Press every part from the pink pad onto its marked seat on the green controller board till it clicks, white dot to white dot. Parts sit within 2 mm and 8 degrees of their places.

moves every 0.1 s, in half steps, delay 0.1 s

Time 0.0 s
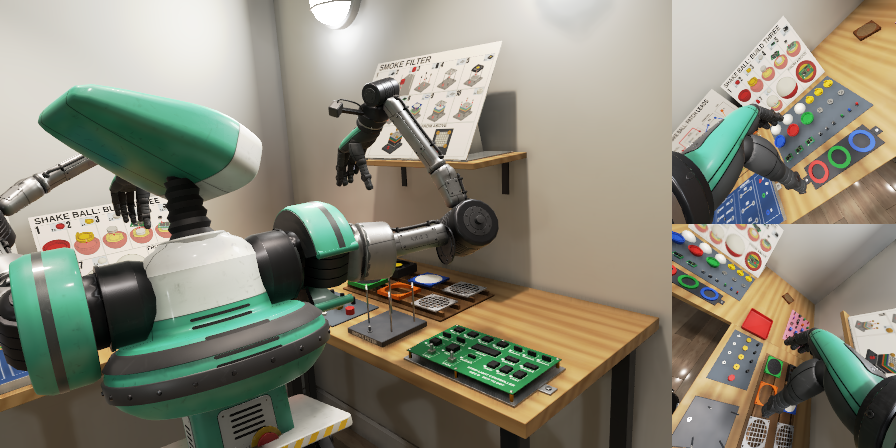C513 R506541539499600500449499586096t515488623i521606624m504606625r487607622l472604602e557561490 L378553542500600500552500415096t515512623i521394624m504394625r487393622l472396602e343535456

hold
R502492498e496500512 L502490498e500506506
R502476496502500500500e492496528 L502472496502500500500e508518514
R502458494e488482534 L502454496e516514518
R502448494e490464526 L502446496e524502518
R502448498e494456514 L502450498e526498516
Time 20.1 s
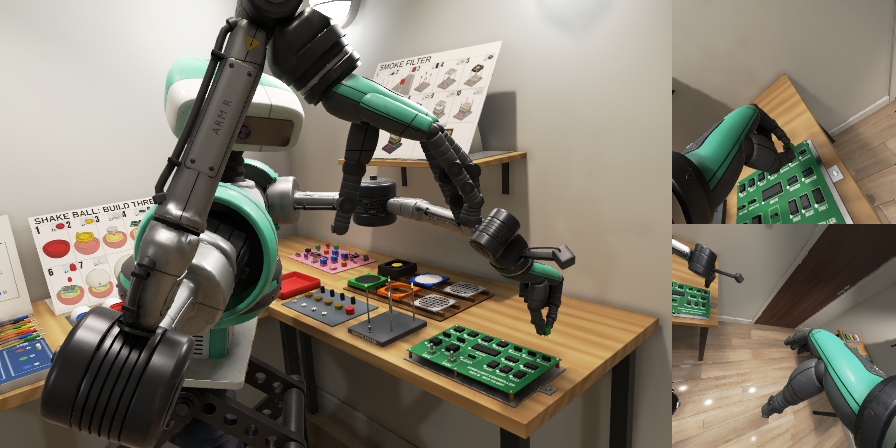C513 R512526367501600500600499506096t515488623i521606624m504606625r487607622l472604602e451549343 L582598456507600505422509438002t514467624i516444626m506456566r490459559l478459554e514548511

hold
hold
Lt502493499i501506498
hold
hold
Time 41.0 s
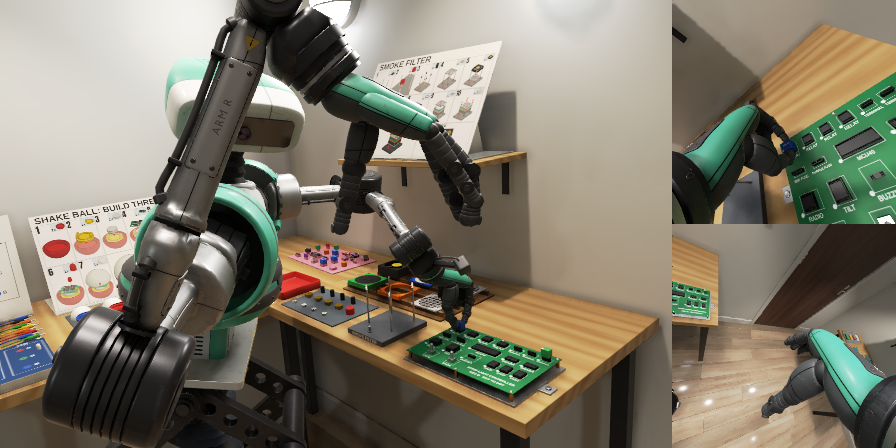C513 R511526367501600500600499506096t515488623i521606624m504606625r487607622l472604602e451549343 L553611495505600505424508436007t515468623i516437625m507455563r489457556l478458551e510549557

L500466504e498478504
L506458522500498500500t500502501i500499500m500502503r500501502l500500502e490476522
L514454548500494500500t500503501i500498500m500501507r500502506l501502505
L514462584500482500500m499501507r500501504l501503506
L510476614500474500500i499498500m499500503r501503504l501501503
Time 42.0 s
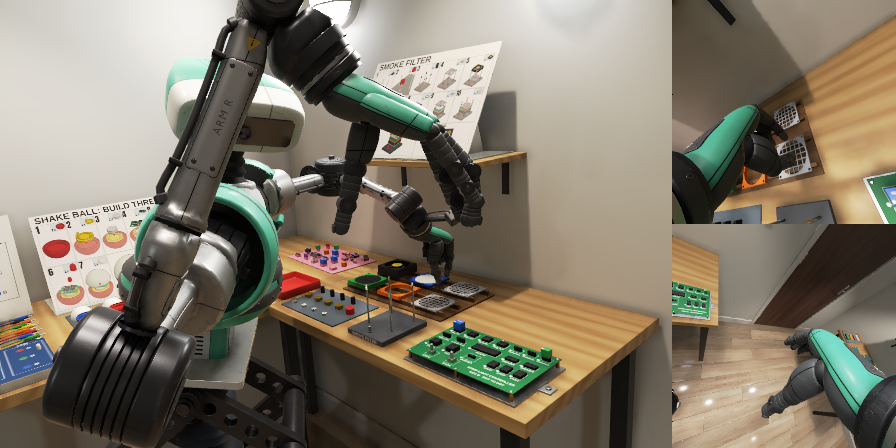C513 R512526367501600500600499506096t515488623i521606624m504606625r487607622l472604602e451549343 L551597532505600505434507425011t515471624i515434625m506457571r491461564l478460558e489541584

L446500616502528502500
L444500614500528502500m500499502
L442502614500528500500
L438502612500522500500
L434502608500516500500
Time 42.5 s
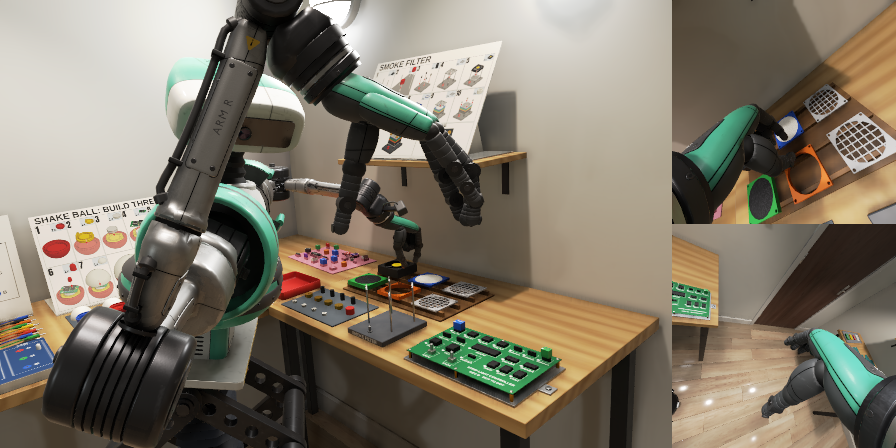C513 R511526367501600500600499506096t515488623i521606624m504606625r487607622l472604602e451549343 L534597567506600504417507445011t515471624i515434625m507457574r490460566l479461559e436547600

L426502604e356520463
L418502600500500500500e368518451
L414502598500492500500e380514443
L410502598500488500500e402504440
L410504598500486500500e416506438
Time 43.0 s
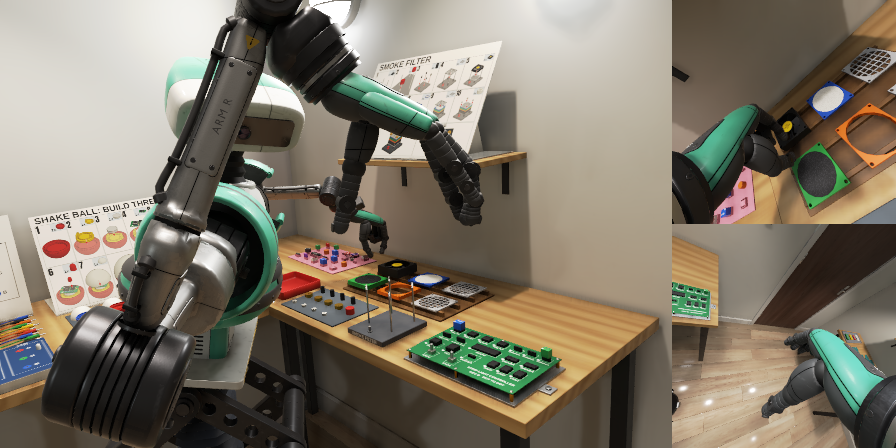C513 R511526367501600500600499506096t515488623i521606624m504606625r487607622l472604602e451549343 L515598592506600504415507447011t515471624i515434625m507456574r490460566l479461559e407550591

L414502600502484500500e434502444
L418512602500488502500e450498454
L420518606500494500500e464496462
L424522608500500500500e476496474
L428524608500506500500e490500488
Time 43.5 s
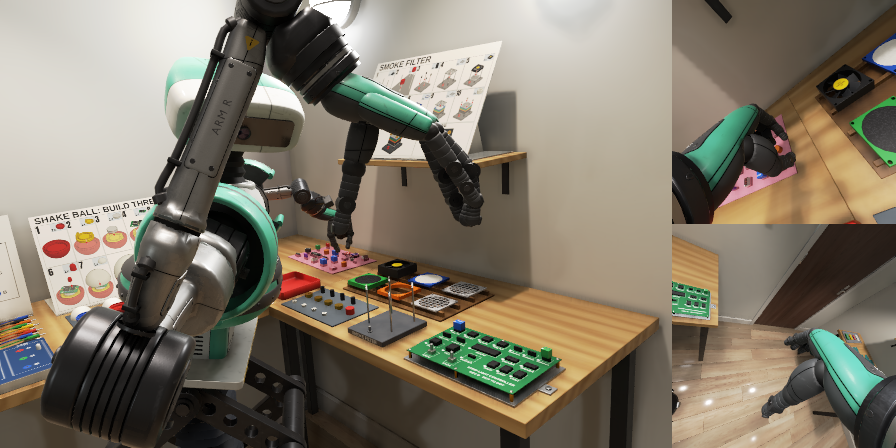C513 R511526367501600500600499506096t515488623i521606624m504606625r487607622l472604602e451549343 L490601623506600504421507439011t515471624i515434625m507456574r490460566l479461559e388550576

L440526596502508500500e498504498
L452528576502508500500e504510504
L472528544e504510504
L490524516e504512502
L500514502e502508500
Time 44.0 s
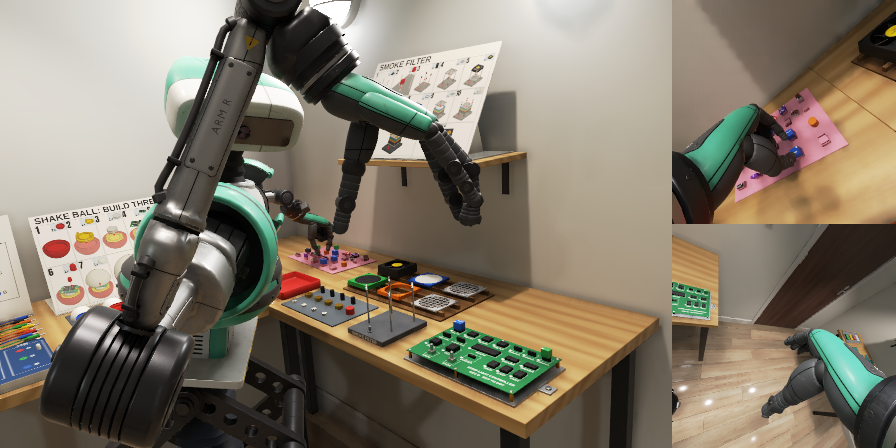C513 R511526367501600500600499506096t515488623i521606624m504606625r487607622l472604602e451549343 L477608642506600504418507443011t515471624i515434625m507456574r490460566l479461559e389552576

hold
hold
hold
hold
hold
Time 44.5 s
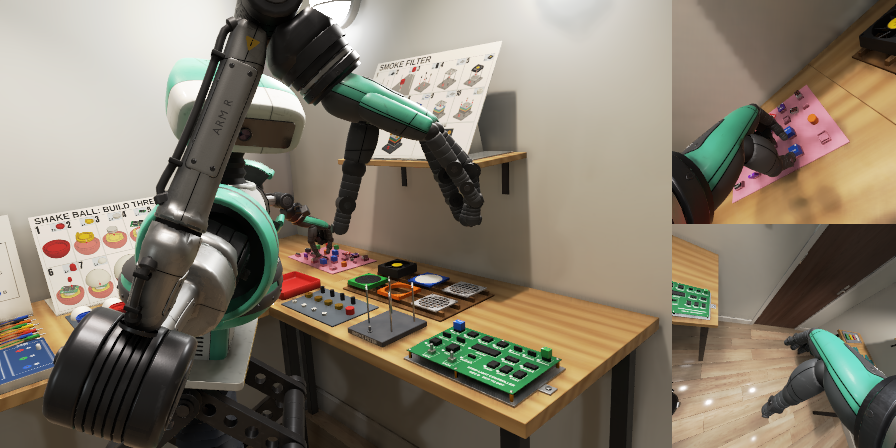C513 R511526367501600500600499506096t515488623i521606624m504606625r487607622l472604602e451549343 L477609643506600504418507443011t515471624i515434625m507456574r490460566l479461559e389553576

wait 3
L500514500
L500526498498498500500
L500522498
L500514500500498500500
L498508500
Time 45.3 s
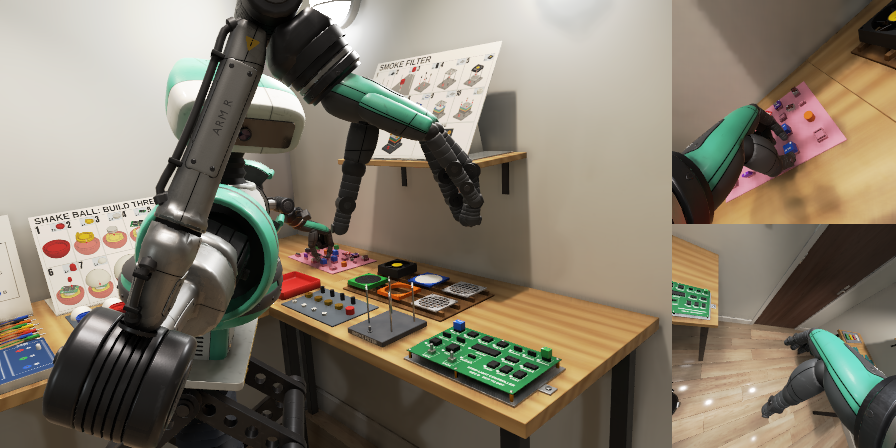C513 R511526367501600500600499506096t515488623i521606624m504606625r487607622l472604602e451549343 L477614642506600503418507442011t515471624i515434625m507456574r490460566l479461559e389553576

L498504500
hold
hold
Lt500498500i500503500
Lt500496500i501505500
hold
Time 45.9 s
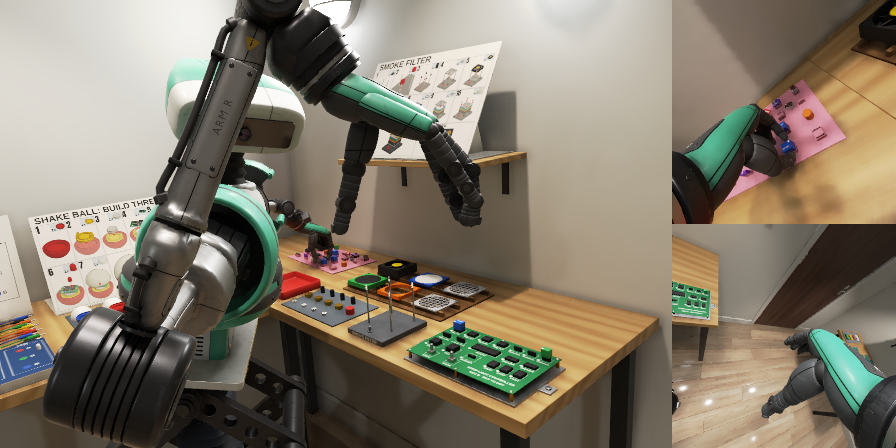C513 R511526367501600500600499506096t515488623i521606624m504606625r487607622l472604602e451549343 L477615642505600504419507442009t515470624i515435625m507456574r490460566l479461559e389553576

Lt500497500i501505500
Lt500497500i500505500
Lt500497500i499500500
Lt500498499i500504498m500500499
Lt500496499i501506498m500500497r500500497l500500498
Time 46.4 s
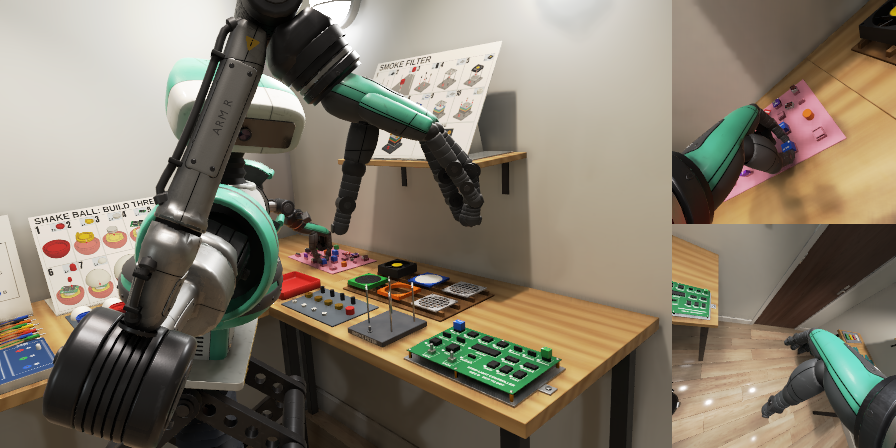C513 R511526367501600500600499506096t515488623i521606624m504606625r487607622l472604602e451549343 L477615642506600504419507442004t515467624i515439626m507456574r490460566l479461559e389553576

hold
Lt501494499m500500497r500500497l501500497
Lm500500497r500500497
Lm500500497l501499498
hold
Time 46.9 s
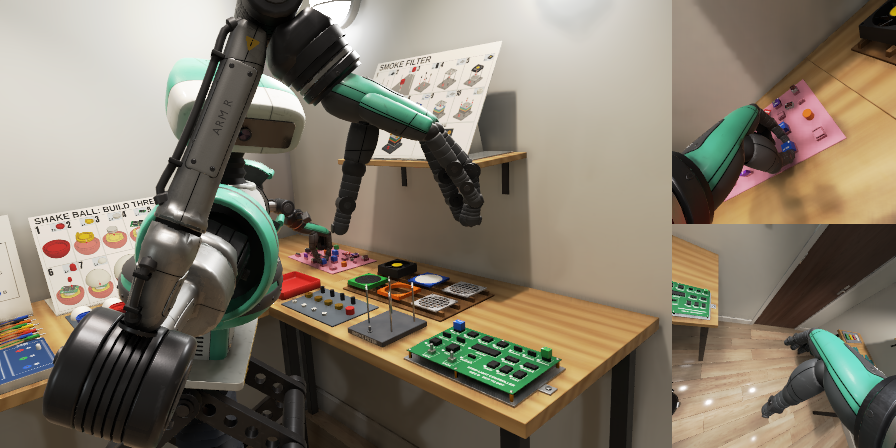C513 R511526367501600500600499506096t515488623i521606624m504606625r487607622l472604602e451549343 L477615642506600504419507442004t515467624i516440625m507456569r490460561l479461556e389553576

Lt500495498m500500497r500499498l500499498
hold
hold
hold
hold
hold
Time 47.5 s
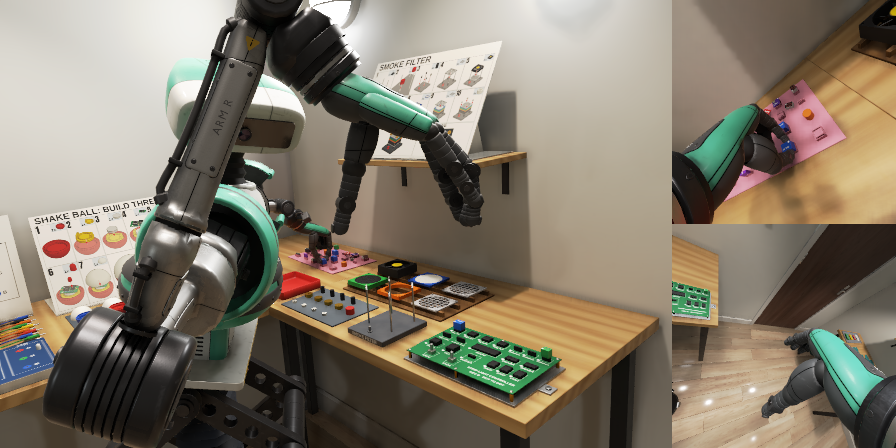C513 R511526367501600500600499506096t515488623i521606624m504606625r487607622l472604602e451549343 L477615642506600504419507442004t515467624i516440625m507456567r490459560l479460554e389553576

hold
hold
hold
hold
L500496500
L500490500
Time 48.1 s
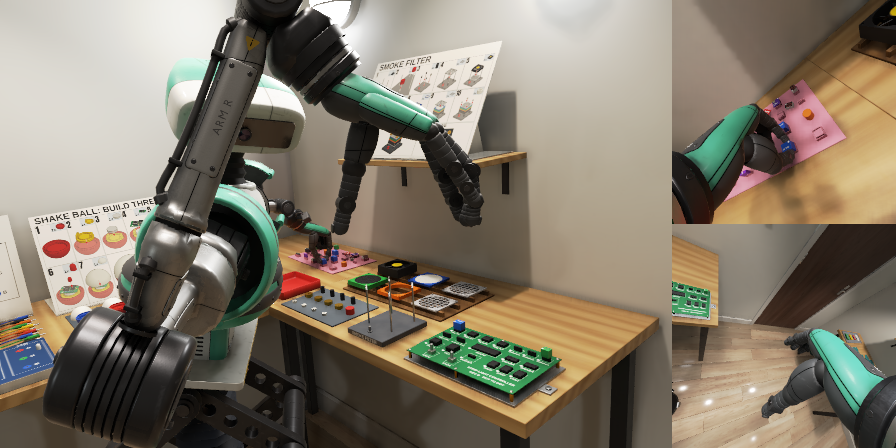C513 R511526367501600500600499506096t515488623i521606624m504606625r487607622l472604602e451549343 L477615642506600504419507442004t515467624i516440625m507456567r490459560l479460554e389553576

L500478500
L504468496
L518458478498504502500
L538452456498506502500
L562458430500510502500e508490510
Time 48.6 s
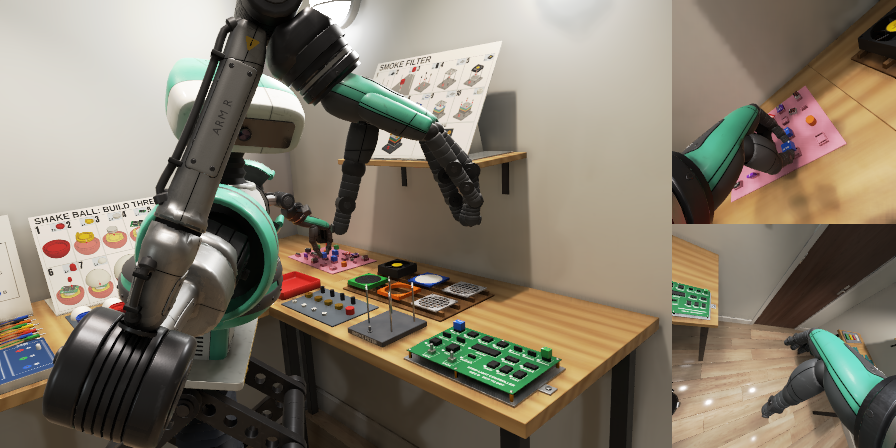C513 R511526367501600500600499506096t515488623i521606624m504606625r487607622l472604602e451549343 L480606639505600503418506443004t515467624i516440625m507456566r490459560l479460554e389550577

L578470410500516502500e516494518
L582474400500518502500e522492524
L582478398498520502500e530492530
L582486398498524502500e538496536
L580494396500526502500e548498540
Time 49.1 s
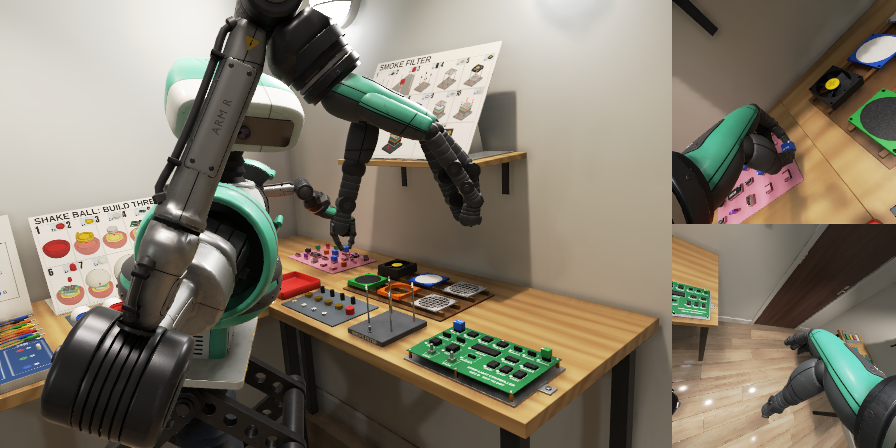C513 R511526367501600500600499506096t515488623i521606624m504606625r487607622l472604602e451549343 L501599614504600502410504457004t515467624i516440625m507456566r490459560l479460554e396548584

L578498394500528502500e554498542
L576500392498530502500e566498544
L576500390498530502500e576500544
L574498390500532500500
L570500390500536500500
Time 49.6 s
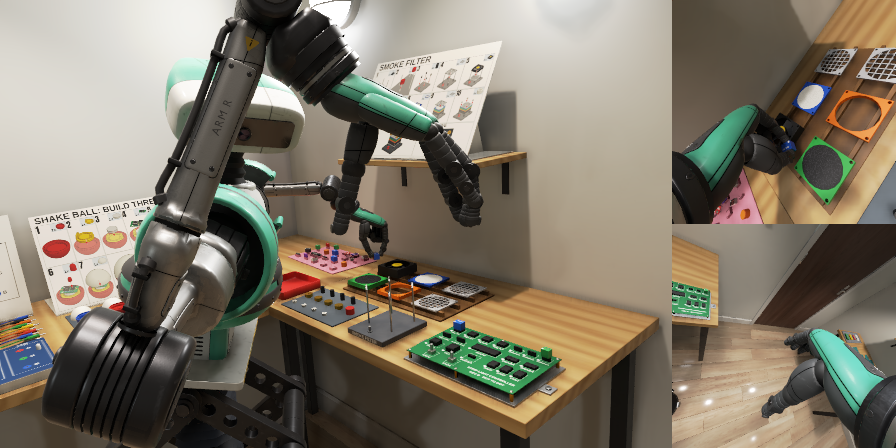C513 R511526367501600500600500506096t515488623i521606624m504606625r487607622l472604602e452550343 L522598584502600502401502483004t515467624i516440625m507456566r490459560l479460554e416547595

L566498386498538502500
L564498384498538502500
L562500384498540500500
L558500384498542500500
L557498382498544500500e616490496
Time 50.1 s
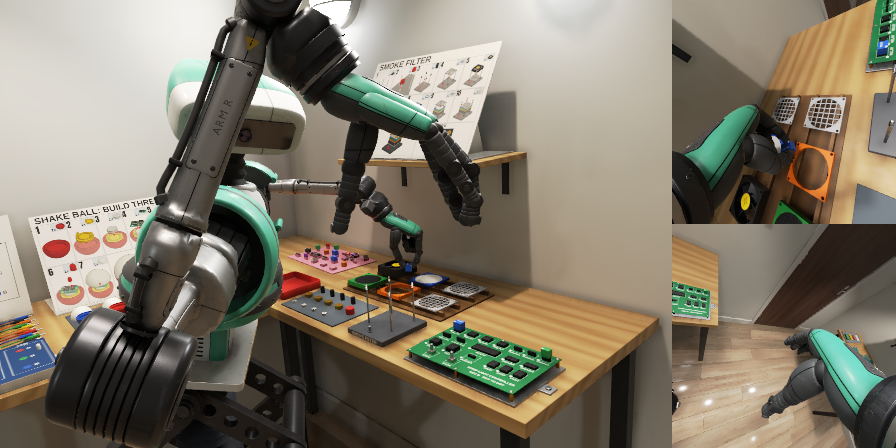C513 R511526367501600500600499506096t515488623i521606624m504606625r487607622l472604602e452550343 L540599552500600500402500520004t515467624i516440625m507456566r490459560l479460554e446546600

L555498380498546500500e616486486
L553498380500548500500e618488475
L547502380500552500500e614496464
L539500382498554500500e604498456
L526500390496556500500e588502454
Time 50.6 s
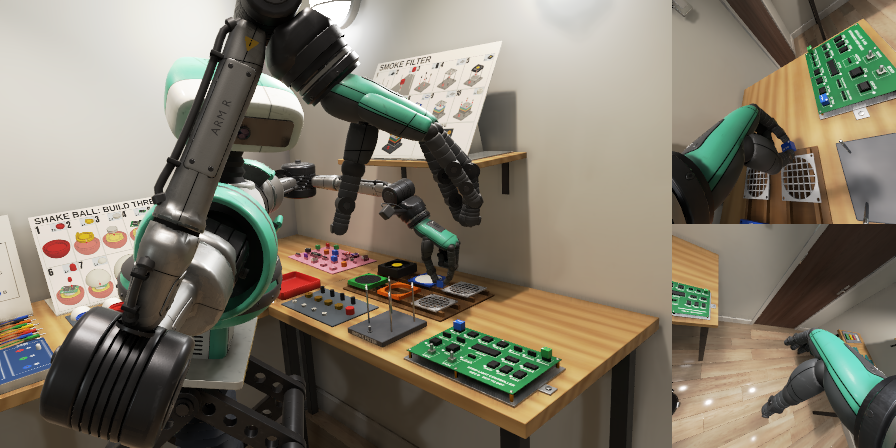C513 R511526367501600500600499506096t515488623i521606624m504606625r487607622l472604602e451549343 L552598522499600500418499558004t515467624i516440625m507456566r490459560l479460554e472544594

L514500398496558498500e576506452
L506504410496558498500e568510452
L502506420496558500500
L504506430498558500500
L504502438496558498500
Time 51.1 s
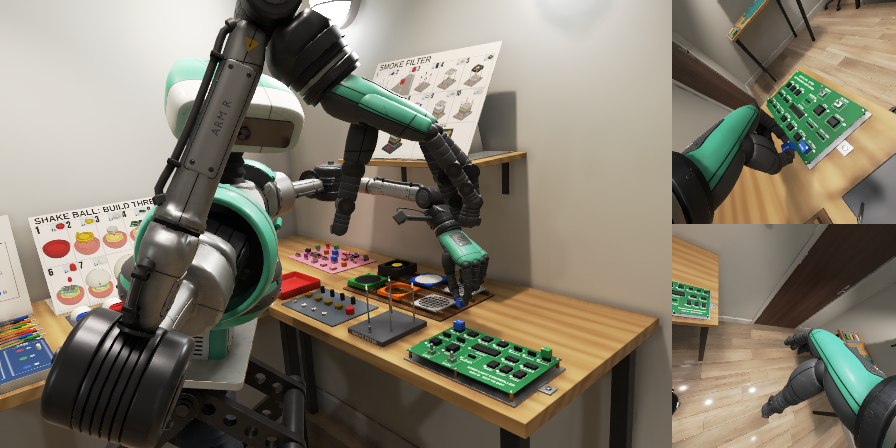C513 R511526367501600500600500506096t515488623i521606624m504606625r487607622l472604602e451550343 L555600495498600499460500592004t515467624i516440625m507456566r490459560l479460554e493546580

L504502450496556500500
L506502460498556500500
L510502470498558498500
L514502480496558500500e536508436
L516502488496558500500
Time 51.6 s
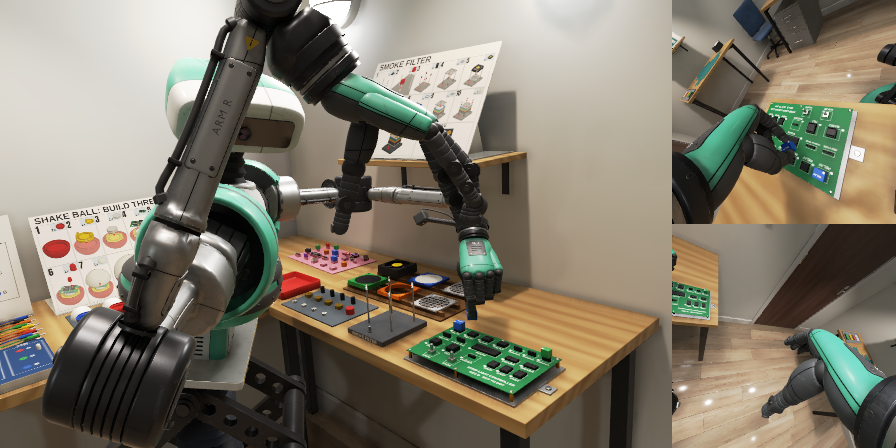C513 R511526367501600500600499506096t515488623i521606624m504606625r487607622l472604602e451549343 L557601481497600498519503598004t515467624i516440625m507456566r490459560l479460554e508552561

L516500494496558498500
L518502500498558498500
L522502506498556498500
L520506508498550500500
L516510508498540500500
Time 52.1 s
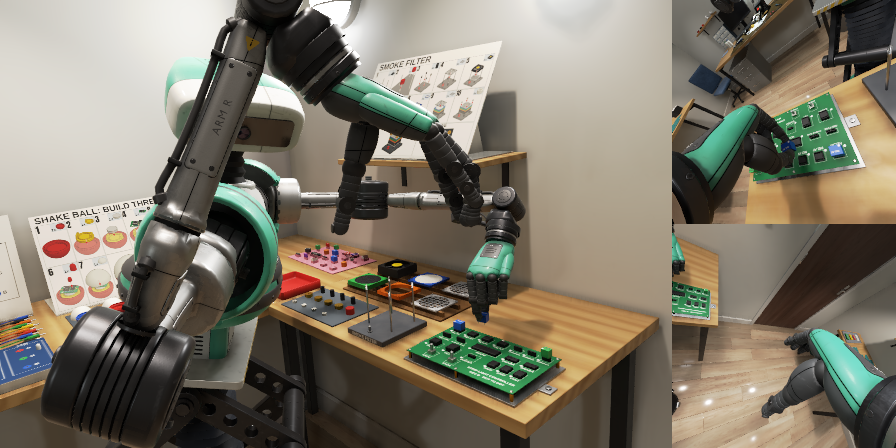C513 R512526367501600500600499506096t515488623i521606624m504606625r487607622l472604602e451549343 L562601480496600496567506574004t515467624i516440625m507456566r490459560l479460554e515553540

L510518504500522498500
L504522502500508498500
L502514502
L502504502502500500500
hold
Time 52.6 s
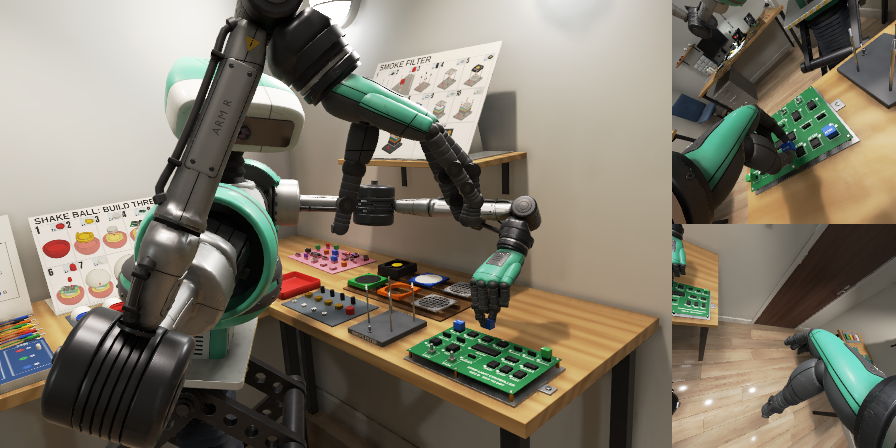C513 R512526367501600500600499506096t515488623i521606624m504606625r487607622l472604602e451549343 L564605481495600495577507563004t515467624i516440625m507456566r490459560l479460554e515554534

hold
hold
hold
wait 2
L498502502
L498506502
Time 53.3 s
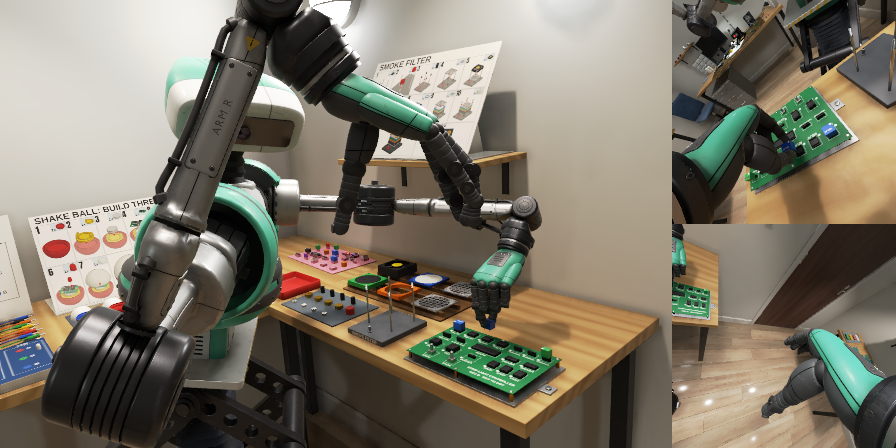C513 R512526367501600500600499506096t515488623i521606624m504606625r487607622l472604602e451549343 L564605481495600496577506563004t515467624i516440625m507456566r490459560l479460554e515554533

L498510502500498500500
L498512504
L498510504
L498508502500498500500e500498508
L498504502e500496506
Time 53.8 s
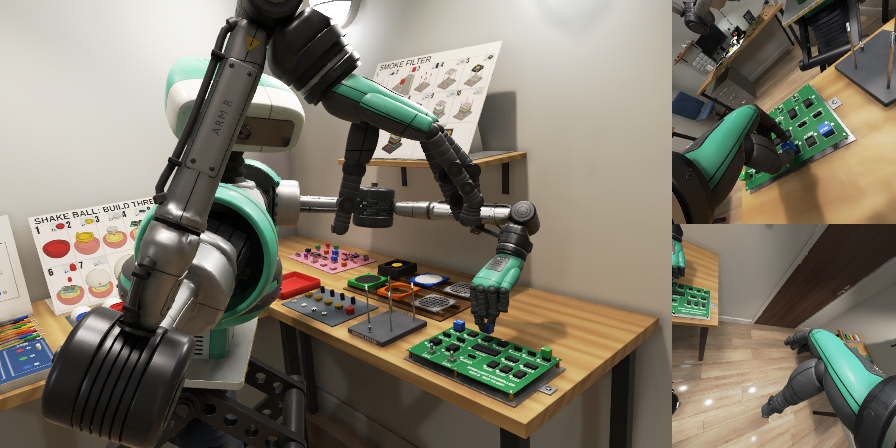C513 R512526367501600500600499506096t515488623i521606624m504606625r487607622l472604602e451549343 L564608482495600496576506564004t515467624i516440625m507456566r490459560l479460554e515555535

hold
hold
hold
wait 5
L500502498
L500504498
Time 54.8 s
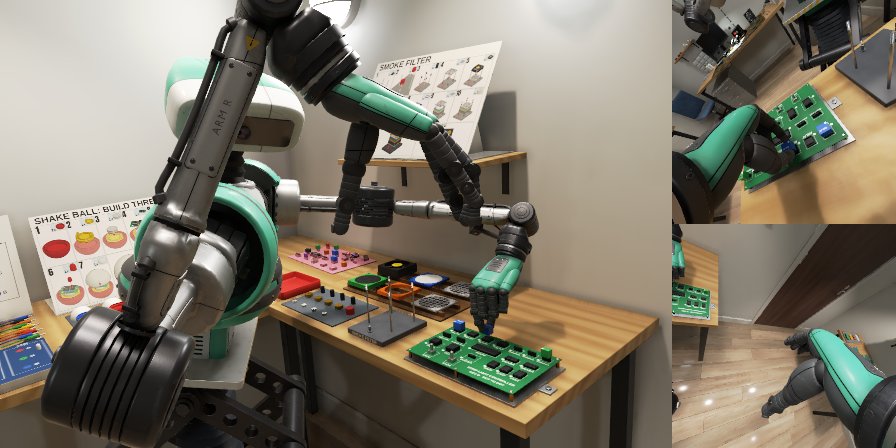C513 R511526367501600500600499506096t515488623i521606624m504606625r487607622l472604602e451549343 L564609482495600496576506565004t515467624i516440625m507456566r490459560l479460554e515555535

L498504500
L500504500
L500506500
L500506500
L500506502
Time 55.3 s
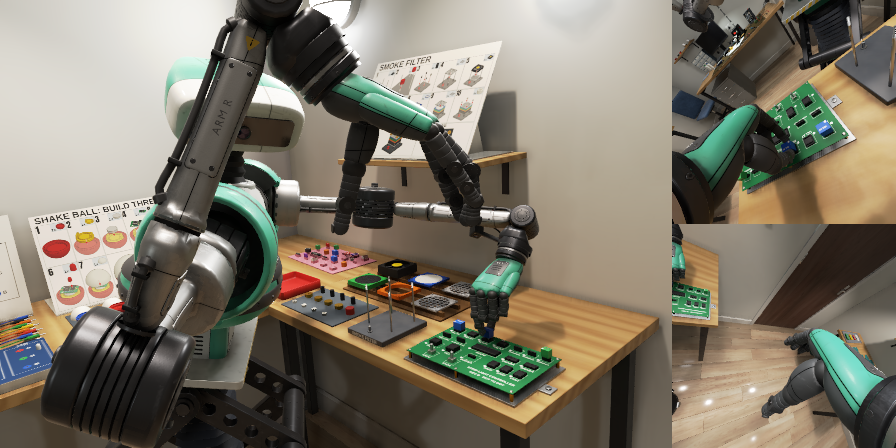C513 R511526367501600500600499506096t515488623i521606624m504606625r487607622l472604602e451549343 L564610482495600496576506565004t515467624i516440625m507456566r490459560l479460554e515555535

hold
L498502500
hold
hold
L500502500t501492498i501508497r500499500
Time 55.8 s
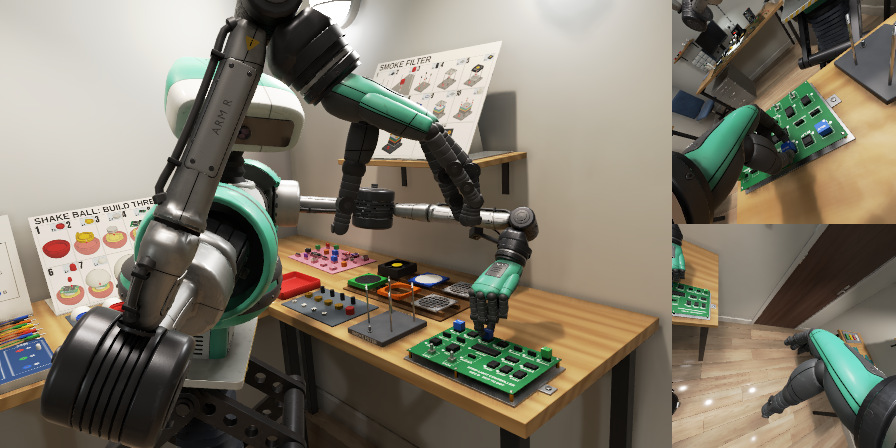C513 R511526367501600500600499506096t515488623i521606624m504606625r487607622l472604602e451549343 L563611482495600496576506565004t515467624i516440625m507456566r490459560l479460554e515556535

L500506500t502483495i503517494
L500508502t503473489i505526488r500499499l500500499
L500512502t504471487i506528486m500499498r500499498l500499498
L498514502r500499498
L498518502t504472488m500500497r500499498
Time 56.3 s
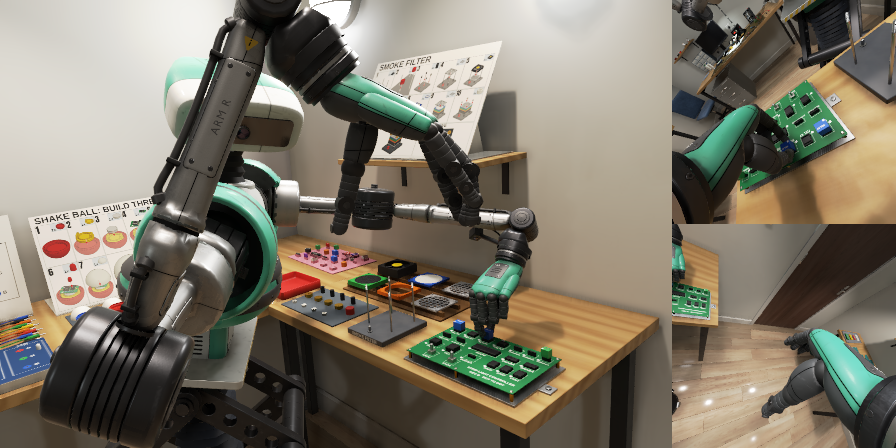C513 R511526367501600500600499506096t515488623i521606624m504606625r487607622l472604602e451549343 L563611482496600496576506565002t515465623i516442625m507455565r490458558l478459552e515556535

L498520502m500500498l500499499
L498522500
L498522502500500502500
hold
hold
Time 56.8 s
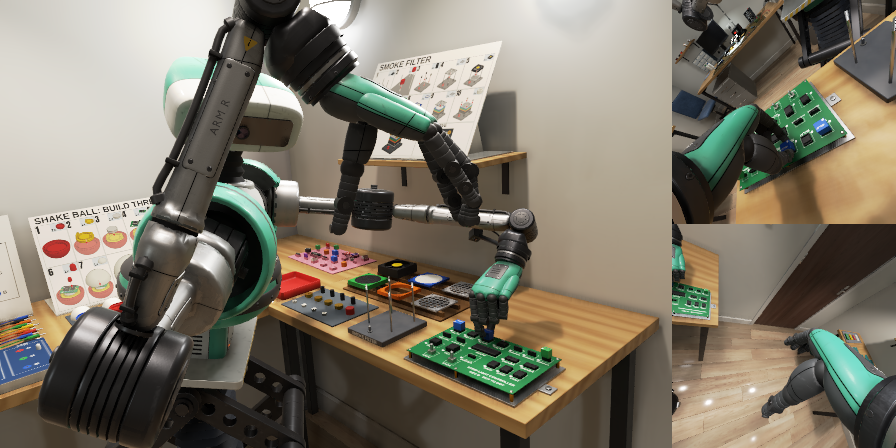C513 R511526367501600500600499506096t515488623i521606624m504606625r487607622l472604602e451549343 L564612482495600495576507565002t514465623i516442625m507455563r490457557l478458551e515557535

L500510500t503479492i504522491r500500499
L500500500t501493498i501508498
L500498500t500501500i500499500r500500501
Lt500501500r500500501
L498500500t500501500i500499500
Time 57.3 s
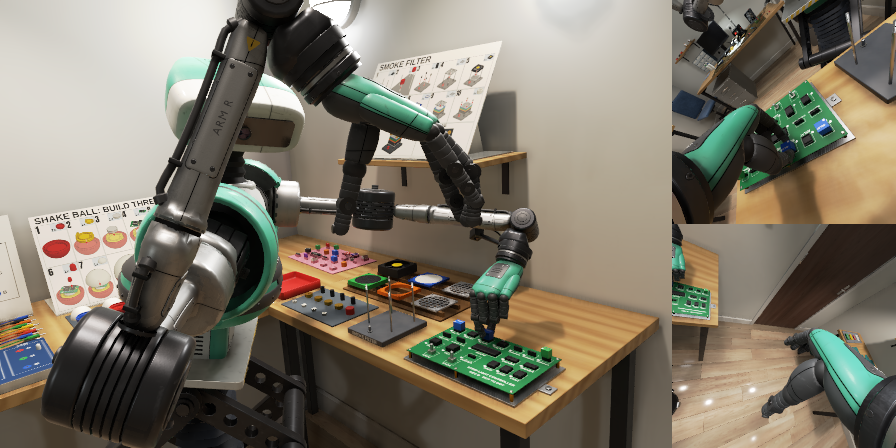C513 R512526367501600500600499506096t515488623i521606624m504606625r487607622l472604602e451549343 L564611482495600496576507565005t514467624i516439625m507455563r490457557l478458551e515557535

Lt500502500i500499500
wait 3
Lt500501500i499498500m500502503r500502503l501502502
L500494500m500503505r500503504l500501503
L500488500i500498500m499501507r500501507l500502505
L500476500t501501501i500499500r500500505l500501503
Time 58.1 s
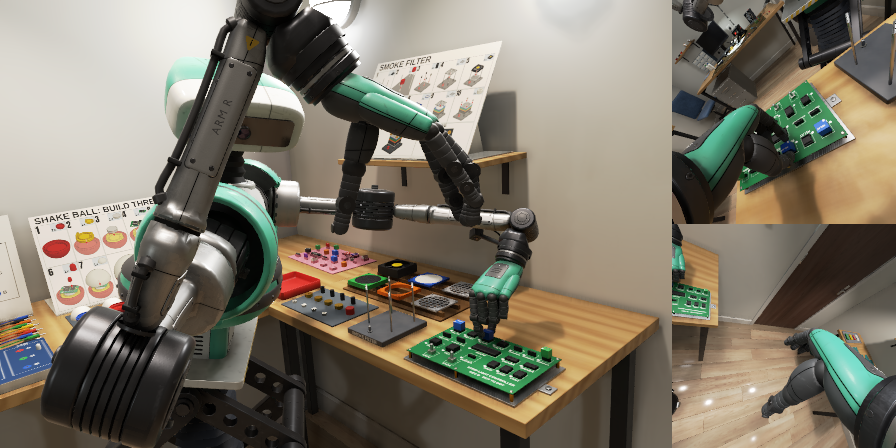C513 R511526367501600500600499506096t515488623i521606624m504606625r487607622l472604602e451549343 L564611482495600496576507565008t514470624i515437625m507458567r490460560l478459554e515556535

L498464500500496498500i500499500m500500503
L492458498502484498500m500500502r500500502l500500502e496480540
L486460496502472500500t500497500i500503500m500499504l501501504e492480556
L480472496502456502500t500495499i500504499m500499503l501501503
L474488496502444502500t501486496i502513496m500499500r500500498l501500500
